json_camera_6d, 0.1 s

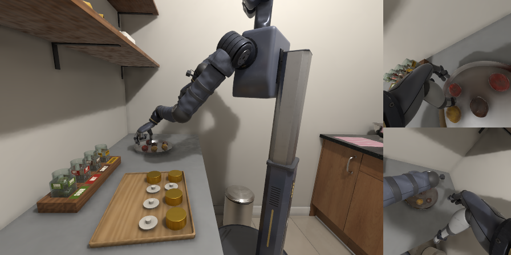R -33 -142 1041, -2 98 22, -78 -16 61, 96, tips 15 -12 123, 21 106 124, 4 106 125, -13 107 122, -28 104 102. L -296 92 1074, -3 98 22, 94 -5 34, 53, tips 15 -13 124, 24 -81 125, 6 -81 125, -10 -41 66, -21 -39 60. Base. Camera 395, 2 -98 -22
{"right": {"position": [-0.033, -0.142, 1.041], "rotation": [-0.630, 0.156, -0.761, -0.776, -0.156, 0.611], "gripper": 0.096, "thumb": [0.015, -0.012, 0.123], "index": [0.021, 0.106, 0.124], "middle": [0.004, 0.106, 0.125], "ring": [-0.013, 0.107, 0.122], "little": [-0.028, 0.104, 0.102]}, "left": {"position": [-0.296, 0.092, 1.074], "rotation": [-0.339, -0.215, 0.916, 0.941, -0.051, 0.336], "gripper": 0.053, "thumb": [0.015, -0.013, 0.124], "index": [0.024, -0.081, 0.125], "middle": [0.006, -0.081, 0.125], "ring": [-0.010, -0.041, 0.066], "little": [-0.021, -0.039, 0.060]}, "base": [0.000, 0.000, 0.000]}

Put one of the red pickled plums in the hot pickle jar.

{"right": {"position": [-0.033, -0.142, 1.041], "rotation": [-0.630, 0.155, -0.761, -0.777, -0.156, 0.610], "gripper": 0.096, "thumb": [0.015, -0.012, 0.123], "index": [0.021, 0.106, 0.124], "middle": [0.004, 0.106, 0.125], "ring": [-0.013, 0.107, 0.122], "little": [-0.028, 0.104, 0.102]}, "left": {"position": [-0.296, 0.096, 1.075], "rotation": [-0.338, -0.215, 0.916, 0.941, -0.051, 0.335], "gripper": 0.053, "thumb": [0.015, -0.012, 0.124], "index": [0.024, -0.080, 0.126], "middle": [0.006, -0.081, 0.125], "ring": [-0.010, -0.041, 0.066], "little": [-0.021, -0.039, 0.060]}, "base": [0.000, 0.000, 0.000]}
